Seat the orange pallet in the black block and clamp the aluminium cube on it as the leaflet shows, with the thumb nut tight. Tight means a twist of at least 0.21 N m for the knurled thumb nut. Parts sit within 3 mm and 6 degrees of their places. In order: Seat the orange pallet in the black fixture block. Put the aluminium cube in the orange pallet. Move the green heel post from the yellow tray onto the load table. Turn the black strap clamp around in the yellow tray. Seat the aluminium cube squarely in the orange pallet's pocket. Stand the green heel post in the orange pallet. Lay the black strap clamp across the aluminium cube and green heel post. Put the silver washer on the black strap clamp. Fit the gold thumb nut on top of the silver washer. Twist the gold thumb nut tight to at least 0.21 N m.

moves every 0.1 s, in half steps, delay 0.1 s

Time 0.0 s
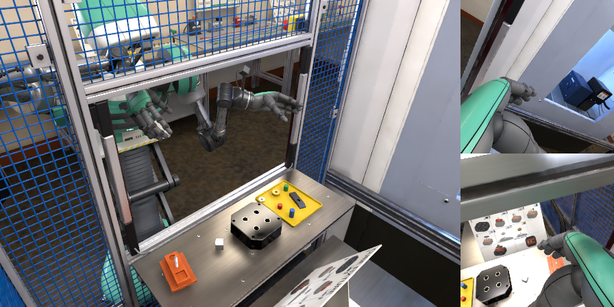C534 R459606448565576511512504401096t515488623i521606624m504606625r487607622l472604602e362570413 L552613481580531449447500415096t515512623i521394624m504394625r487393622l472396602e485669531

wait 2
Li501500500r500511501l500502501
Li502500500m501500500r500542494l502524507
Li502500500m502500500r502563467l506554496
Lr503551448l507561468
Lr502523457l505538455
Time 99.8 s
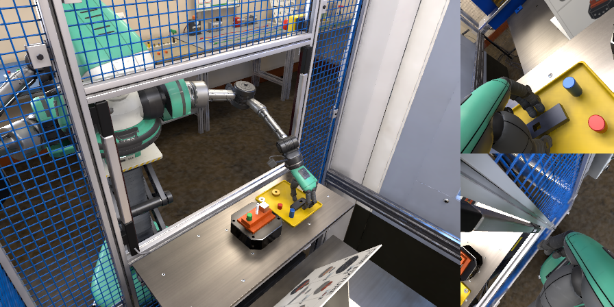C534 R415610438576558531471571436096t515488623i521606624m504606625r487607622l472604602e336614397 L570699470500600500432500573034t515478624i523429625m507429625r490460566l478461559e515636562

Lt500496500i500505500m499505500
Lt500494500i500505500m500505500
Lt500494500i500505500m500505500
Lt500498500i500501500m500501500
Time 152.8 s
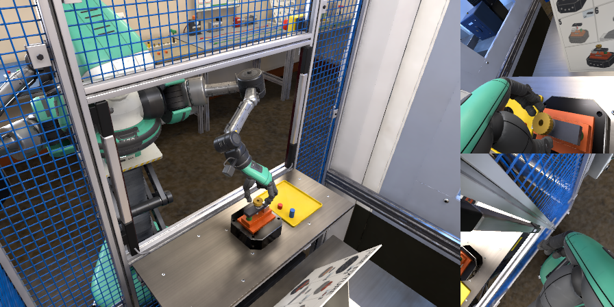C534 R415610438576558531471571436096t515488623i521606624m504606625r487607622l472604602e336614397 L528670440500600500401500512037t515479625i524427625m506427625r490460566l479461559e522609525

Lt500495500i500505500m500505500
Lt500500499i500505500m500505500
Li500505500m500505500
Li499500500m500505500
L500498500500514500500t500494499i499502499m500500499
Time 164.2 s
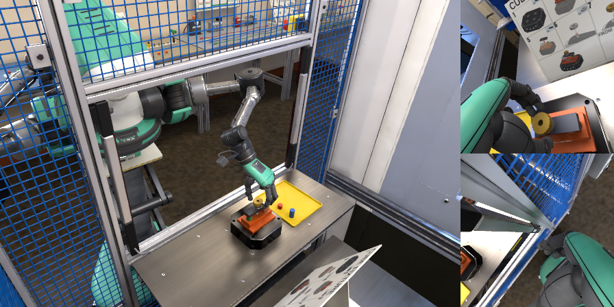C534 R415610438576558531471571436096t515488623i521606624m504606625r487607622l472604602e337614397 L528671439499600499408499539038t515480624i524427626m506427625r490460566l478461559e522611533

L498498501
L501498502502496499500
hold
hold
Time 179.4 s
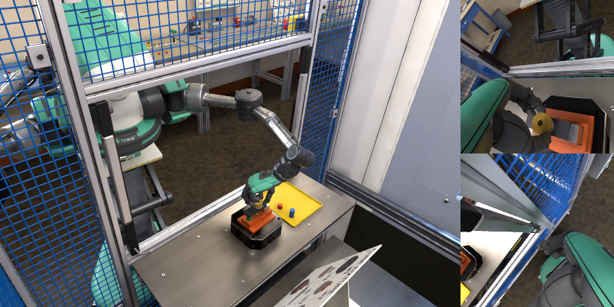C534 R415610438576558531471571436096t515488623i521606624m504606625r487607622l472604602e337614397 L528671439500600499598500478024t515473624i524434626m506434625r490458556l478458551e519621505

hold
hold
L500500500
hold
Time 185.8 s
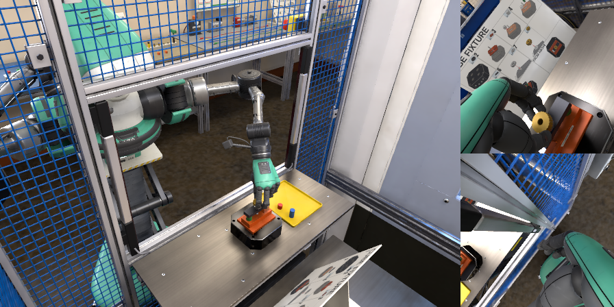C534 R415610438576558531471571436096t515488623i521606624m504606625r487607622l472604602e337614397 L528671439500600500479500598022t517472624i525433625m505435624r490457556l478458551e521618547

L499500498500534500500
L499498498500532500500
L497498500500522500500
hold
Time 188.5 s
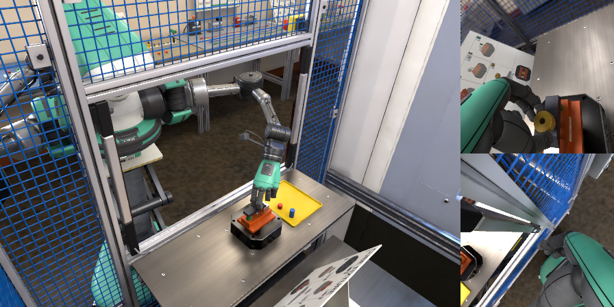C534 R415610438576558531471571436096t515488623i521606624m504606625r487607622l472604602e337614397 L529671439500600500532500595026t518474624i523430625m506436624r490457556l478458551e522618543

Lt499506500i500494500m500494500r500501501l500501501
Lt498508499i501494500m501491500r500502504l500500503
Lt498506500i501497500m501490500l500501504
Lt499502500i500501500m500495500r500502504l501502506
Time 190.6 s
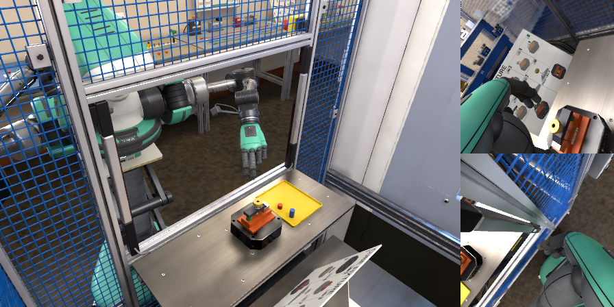C534 R415610438576558531471571436096t515488623i521606624m504606625r487607622l472604602e337614397 L519646450512598486492515598070t515496624i524411625m506410625r490460566l479461560e516620562

L487482513493484498500
L494492505499492498500
hold
L500500500
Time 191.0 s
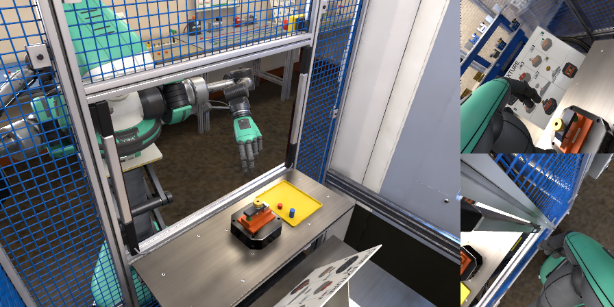C534 R415610438576558531471571436096t515488623i521606624m504606625r487607622l472604602e337614397 L516643452515597483482520596070t515496624i524411625m506410625r490460566l479461560e514621566

hold
hold
hold
hold
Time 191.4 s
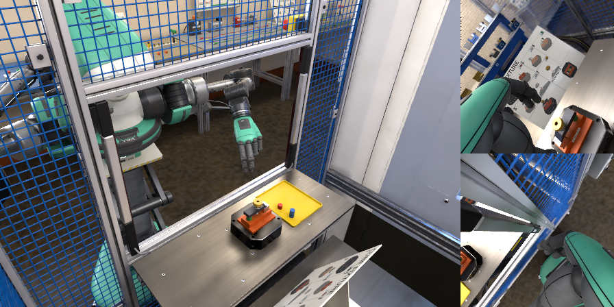C534 R415610438576558531471571436096t515488623i521606624m504606625r487607622l472604602e337614397 L516643452515597483482519596070t515496624i524411625m506410625r490460566l479461560e515621565

hold
hold
hold
hold
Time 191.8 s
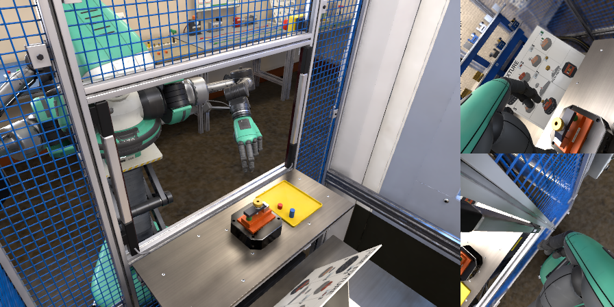C534 R415610438576558531471571436096t515488623i521606624m504606625r487607622l472604602e337614397 L516643452515598483482519596070t515496624i524411625m506410625r490460566l479461560e515621565

done
